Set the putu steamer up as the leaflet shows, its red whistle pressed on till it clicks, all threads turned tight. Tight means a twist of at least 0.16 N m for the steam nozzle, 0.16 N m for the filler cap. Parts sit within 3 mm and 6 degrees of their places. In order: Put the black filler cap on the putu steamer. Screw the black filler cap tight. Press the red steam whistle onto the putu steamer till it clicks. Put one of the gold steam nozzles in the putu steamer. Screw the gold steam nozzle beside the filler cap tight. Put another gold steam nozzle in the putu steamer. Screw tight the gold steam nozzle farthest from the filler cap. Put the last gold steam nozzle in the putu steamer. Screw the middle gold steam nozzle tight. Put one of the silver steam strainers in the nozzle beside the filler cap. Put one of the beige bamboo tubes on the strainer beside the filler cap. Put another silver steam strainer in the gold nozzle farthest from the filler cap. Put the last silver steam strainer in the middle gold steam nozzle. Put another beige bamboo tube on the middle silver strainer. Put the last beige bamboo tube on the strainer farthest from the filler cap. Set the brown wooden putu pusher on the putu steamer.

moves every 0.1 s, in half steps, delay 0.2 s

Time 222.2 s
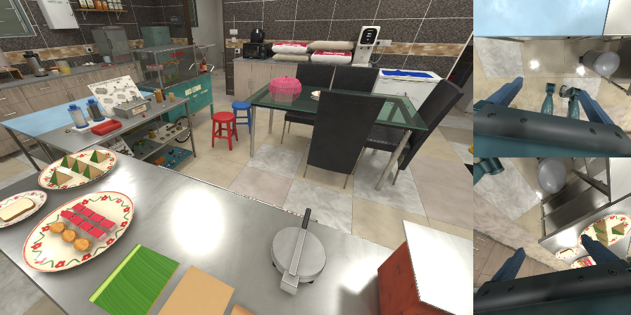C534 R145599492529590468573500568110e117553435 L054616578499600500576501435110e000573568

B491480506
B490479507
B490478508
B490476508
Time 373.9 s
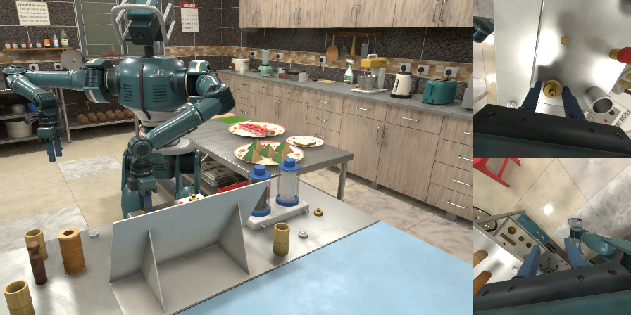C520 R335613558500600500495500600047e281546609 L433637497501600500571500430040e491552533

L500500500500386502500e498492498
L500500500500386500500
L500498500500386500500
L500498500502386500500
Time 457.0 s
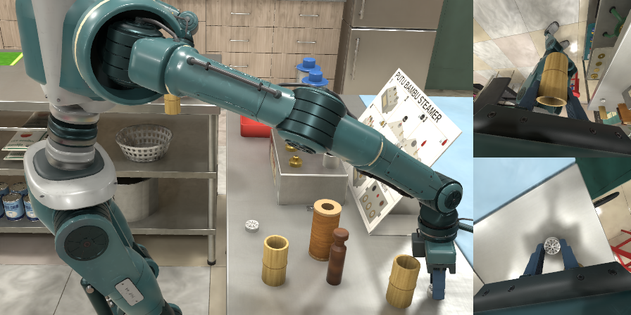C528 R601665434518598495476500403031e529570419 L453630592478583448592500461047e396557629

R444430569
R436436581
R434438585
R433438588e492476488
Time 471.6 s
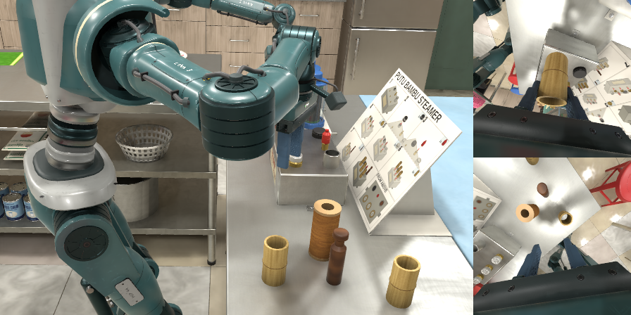C528 R526608456500600500451500413046e501556385 L538620570506583444599500511047e461558608

L505512459e511502491
L503514479e509504492
L502518492
L499522498
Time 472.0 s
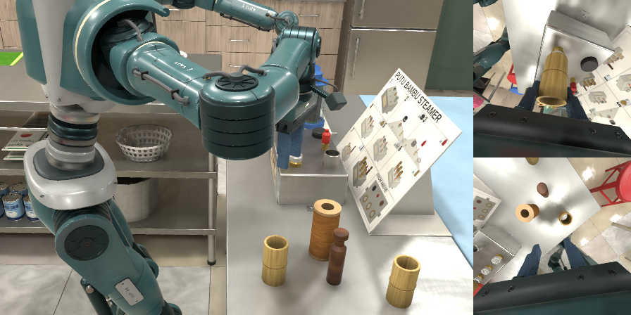C528 R526608455500600500451500413046e501557385 L539623560506583444599500511047e464558605

L498528501
L501532502
L501532502
L500528500
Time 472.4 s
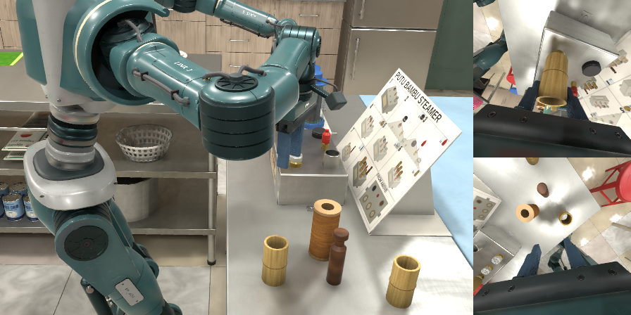C528 R526608456500600500451500413046e501557385 L539628560506583444599500511047e465561604

L498520501
hold
hold
R498518494500500500527 L500506500500500500514
R495538484 L500502500
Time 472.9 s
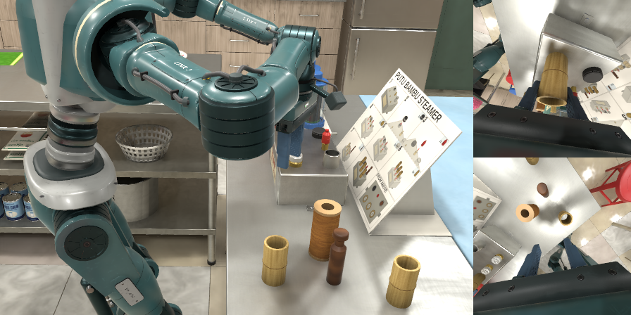C528 R526608455500600500451500413046e501557385 L539632560507582444599500511047e465563604

R491570470 L500486500
R487598458500498500500 L500464500
R484610453 L496440500
R484606456500498500500 L489424505503500501500
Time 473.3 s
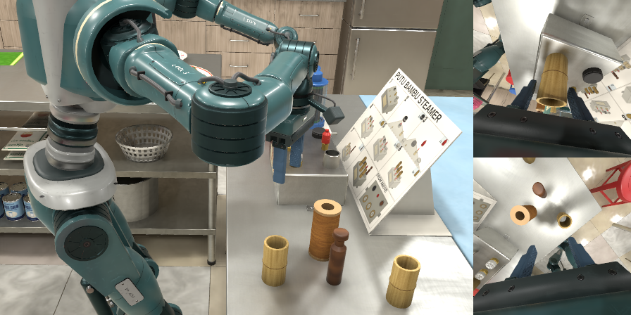C528 R525619451500600500451500413072e495559381 L539630560507582443599500511061e465562604

R487582465 L455438522510504501500
R493552478 L420462539515510502500e443446548
R496522490e493506497 L396480552520514501500e427446554
R498506497 L386486556523514502500
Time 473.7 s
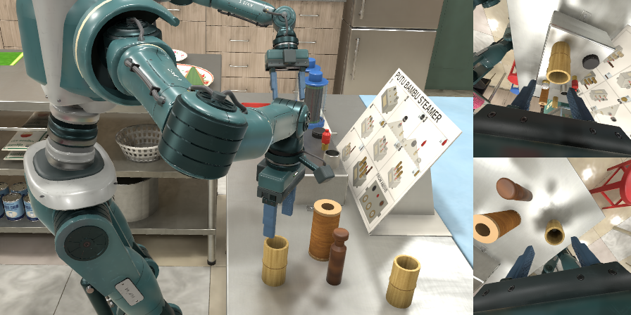C528 R522639443500600500452500412073e491560379 L532617563505585448600500510061e457551612

L382488557523514502500
L383488558523514502500
L383490558524514501500
L383490558524516501500e400476529
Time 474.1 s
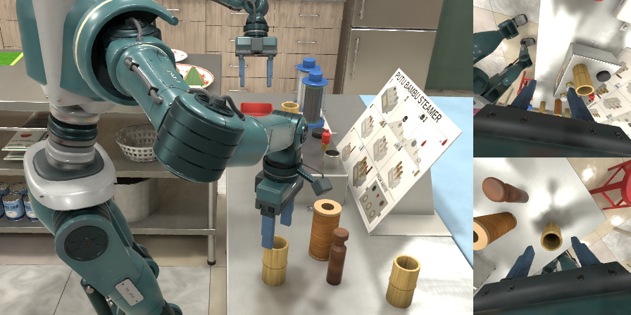C528 R522641442500600500452500413073e490561379 L508614575501592461600499500061e438543622

L381490559524516501500e394484523
L381488559523514499500e388500517
L383488558523514499500e378516514
L385488557523514499500e374542507
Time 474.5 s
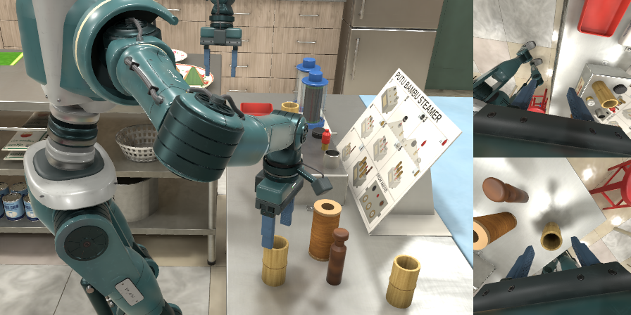C528 R522641442500600500452500413073e490561379 L484611587498598478599499489061e414540627

L391490556521514499500
L400490552519512500500
L425492539516510499500
L451496524512506500500
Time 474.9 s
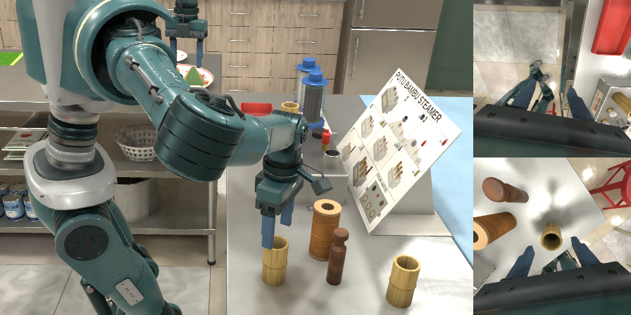C528 R522641442500600500452500413073e490561379 L460609598500600493598499479061e387550627

L475498513
hold
hold
hold
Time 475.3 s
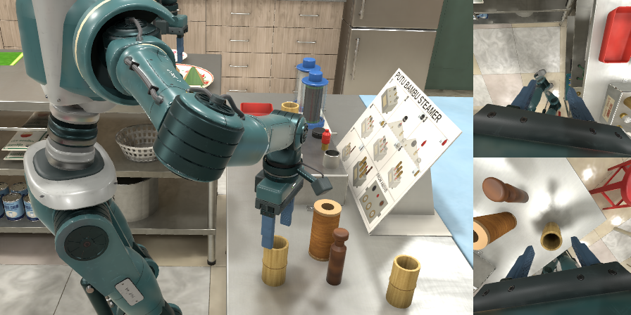C528 R522641442500600500452500413073e490561379 L452608603501600500597499476061e380555625

R500514500
R501530502
R501550502
R500560500
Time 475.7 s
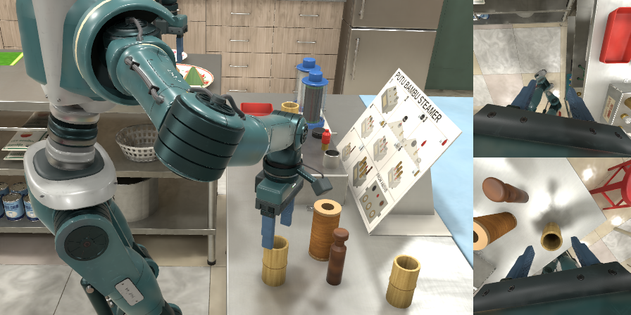C528 R522643442500600500452500413073e492560380 L451608603500600500597500476061e380555625

R499552498
R499534498
R500518500
hold
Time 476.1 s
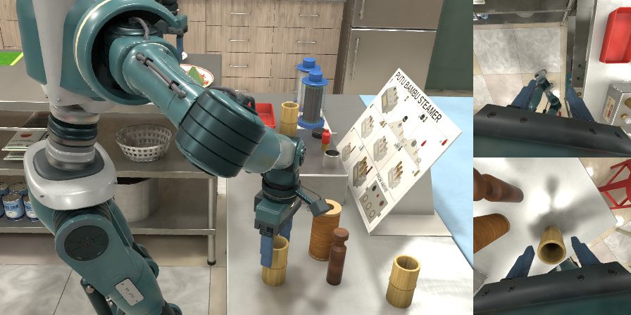C528 R522654442500600500451500413073e497561383 L452608603500600500597500476061e380555625

hold
R500498500500498500460
hold
R500500500500500500500
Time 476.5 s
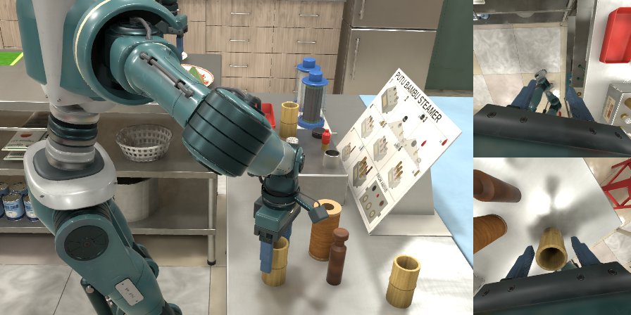C528 R522655442500600500452500413072e498561383 L452608603500600500597500476061e380555625

hold
hold
hold
hold
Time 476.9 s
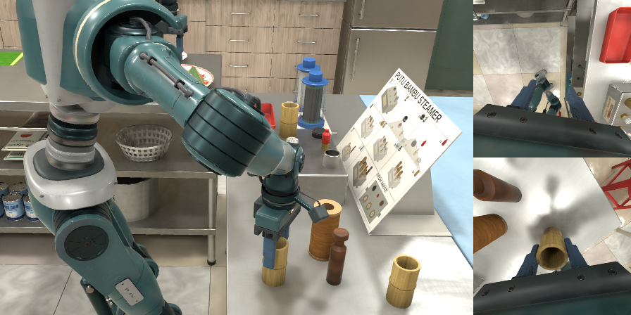C528 R522655443500600500452500412047e498561383 L452608603500600500597500476061e380555625

hold
R500482500
R502460506500498500500
R504436536500484500500
R508422568500470500500
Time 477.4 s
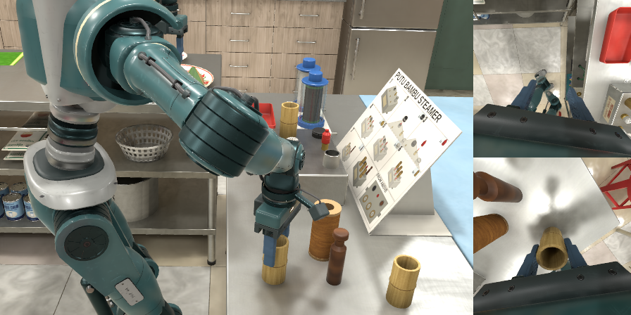C528 R522651443500600500452500412047e496561382 L452608603500600500597500476061e380555625

R510416593500458500500
R510418605500452500500
R511420609500450500500
R513424613500450500500
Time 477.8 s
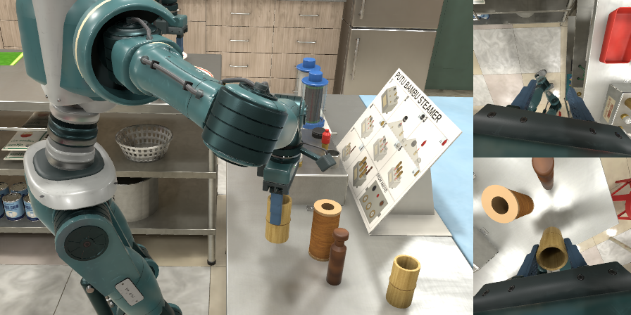C528 R524634460500600500479500402047e508559390 L452608603500600500597500476061e380555625

R513440617500450500500
R513456625500450500500
R513478632500450500500e570476631
R512492634500450500500e557482637
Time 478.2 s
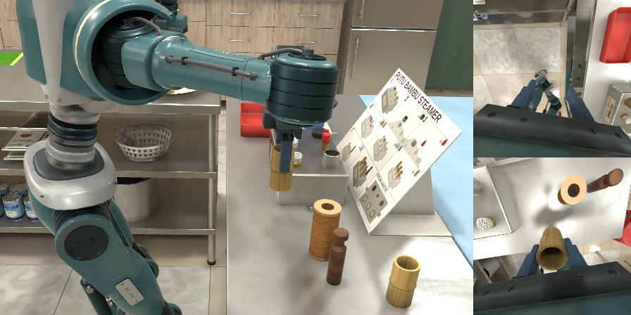C528 R526621485500600499516499401047e526554411 L452608603500600500597500476061e380555625

R514500633502450499500e540494633
R515500635502450499500e527500628
R515502631502452499500e514502626
R513500620502456499500
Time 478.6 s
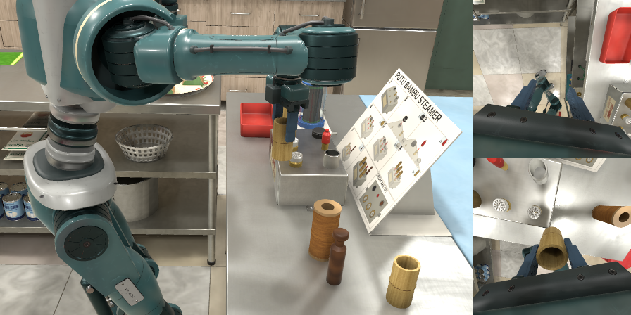C528 R529619514500600499551499414047e536551441 L452608603500600500597500476061e380555625

R511500591502468499500
R508502557502480499500
R505502526502490499500
hold
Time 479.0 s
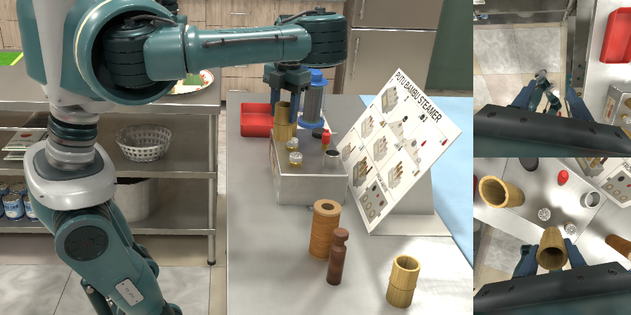C528 R531620534500600499571500429047e536552460 L452608603500600500597500476061e380555625

hold
hold
R513504509
R525510520
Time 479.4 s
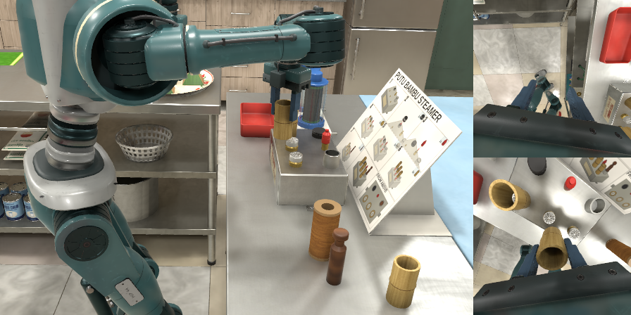C528 R531620535500600500572500431047e536552461 L452608603500600500597500476061e380555625

R533514529
R535516532
R524516523
R511518510
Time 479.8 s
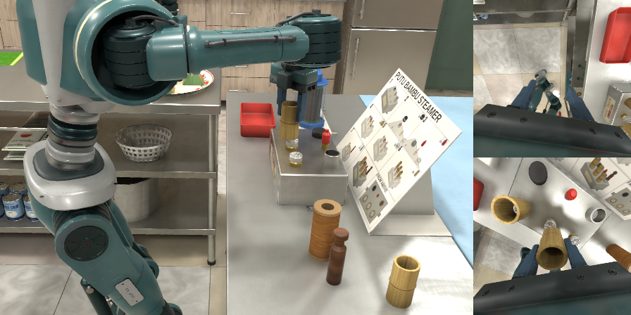C528 R537622540499600500572500431047e535555467 L452608603500600500597500476061e380555625

R504520502
R500522500
R500526500
R500530500
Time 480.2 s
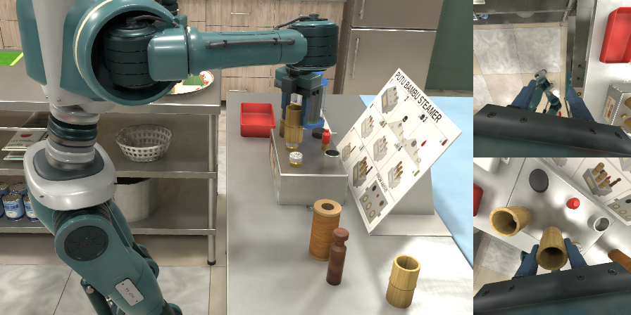C528 R538627542500600500572500431047e535557468 L452608603500600500597500476061e380555625

R500530500
R501528497
R501528497
hold
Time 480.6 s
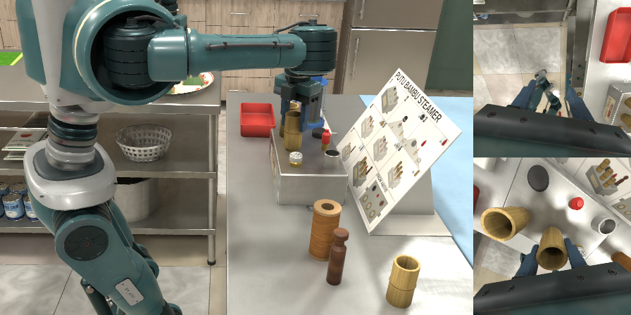C528 R538630542500600501572501431047e535559468 L451607603500600500597500476061e380555625

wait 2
R500516496
R498510494
R501508494
R502508496
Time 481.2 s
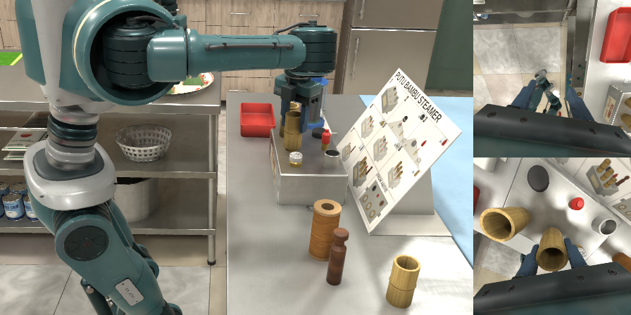C528 R539630542500600501572501430047e535559468 L451608603500600500597500476061e380555625

R503508498
R503508501
hold
R500508500
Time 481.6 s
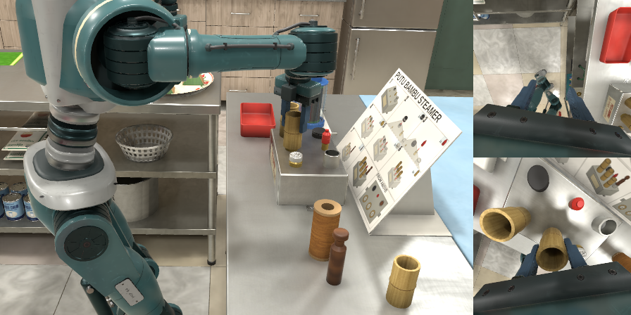C528 R539630542499600501572501431047e535560469 L451608603500600500597500476061e380555625

R498508501
R497508499
R496508498
R497508495
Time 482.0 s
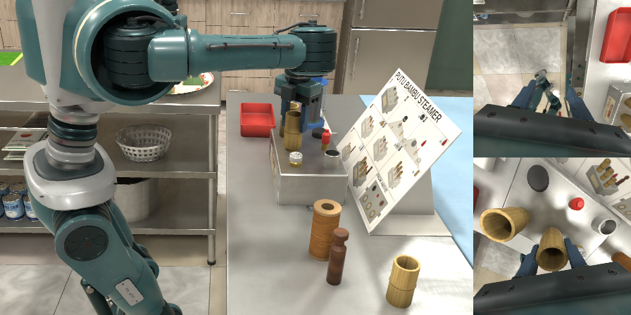C528 R539630542500600500572500430047e534559469 L451608603500600500597500476061e380555625

hold
R498508494
R500508496
R501508497
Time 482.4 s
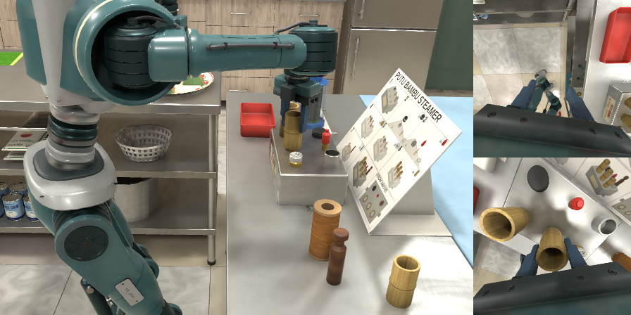C528 R538630542500600501572501430047e535559468 L451608603500600500597500476061e380555625

hold
hold
R498508494
R499508491
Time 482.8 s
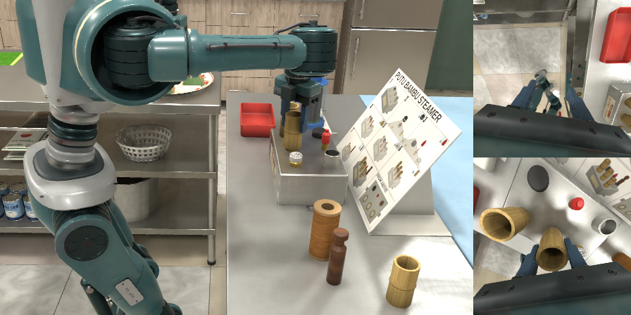C528 R539630542500600501572501430047e535559468 L451608603500600500597500476061e380555625

R502508492
R504508495
R505508497
R504508500
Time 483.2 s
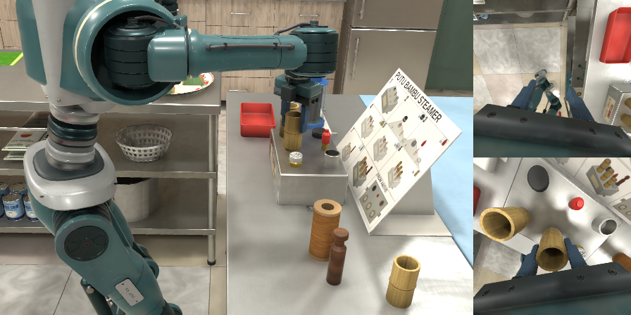C528 R539630542499600502572502430047e535560468 L451608603500600500597500476061e380555625

R504508502496500498500
R500508504
R497508502
R496508500
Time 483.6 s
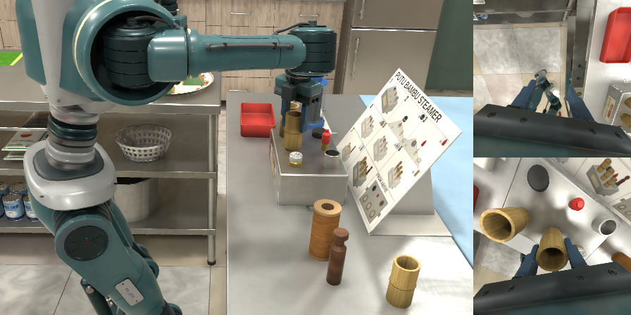C528 R539630542499600500572500431047e534560469 L451608603500600500597500476061e380555625

R493508497
R494508494
R497508492
R502504492
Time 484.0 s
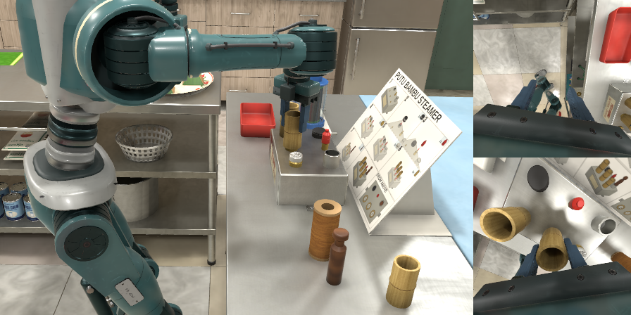C528 R538631542501600501572500430047e535559469 L452608603500600500597500476061e380555625

R501502494
R502502499
hold
hold
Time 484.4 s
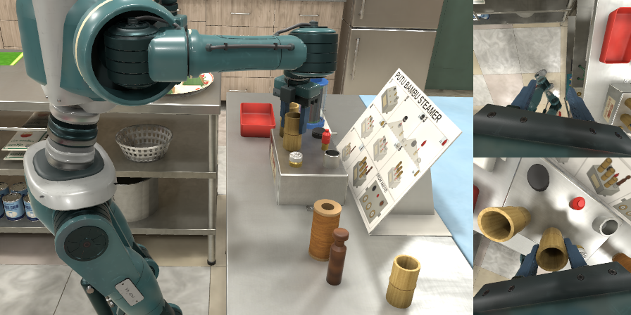C528 R538631542500600501572501431047e535560468 L451608603500600500597500476061e380555625

hold
R501506497
R501510497
R501514497
R501514497
